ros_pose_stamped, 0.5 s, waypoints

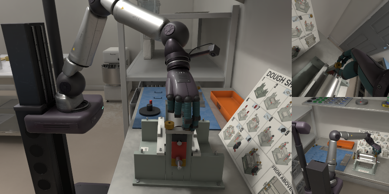R 507 -338 184, 0 0 -100, 15 -99 0, 12, tips 14 34 123, 24 65 125, 5 57 123, -10 43 56, -22 42 51. Base. Camera 450 -843 439, -9 94 -34, 100 8 -2
pose: {position: {x: 0.5073, y: -0.3380, z: 0.1845}, orientation: {x: -0.997, y: -0.074, z: 0.000, w: 0.002}}
gripper: {position: 0.0121}
thumb: {thumb_x: 0.0136, thumb_y: 0.0339, thumb_z: 0.1232}
index: {index_x: 0.0238, index_y: 0.0648, index_z: 0.1250}
middle: {middle_x: 0.0050, middle_y: 0.0571, middle_z: 0.1227}
ring: {ring_x: -0.0100, ring_y: 0.0430, ring_z: 0.0560}
little: {little_x: -0.0218, little_y: 0.0418, little_z: 0.0511}
base: {forward: 0.0000, left: 0.0000, turn_left: 0.000}

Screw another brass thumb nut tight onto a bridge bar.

pose: {position: {x: 0.5119, y: -0.3389, z: 0.1856}, orientation: {x: -0.999, y: -0.050, z: 0.000, w: -0.002}}
gripper: {position: 0.0000}
thumb: {thumb_x: 0.0290, thumb_y: 0.0588, thumb_z: 0.1118}
index: {index_x: 0.0210, index_y: 0.0475, index_z: 0.1187}
middle: {middle_x: 0.0052, middle_y: 0.0554, middle_z: 0.1220}
ring: {ring_x: -0.0101, ring_y: 0.0432, ring_z: 0.0558}
little: {little_x: -0.0214, little_y: 0.0418, little_z: 0.0511}
base: {forward: 0.0002, left: -0.0004, turn_left: -0.001}
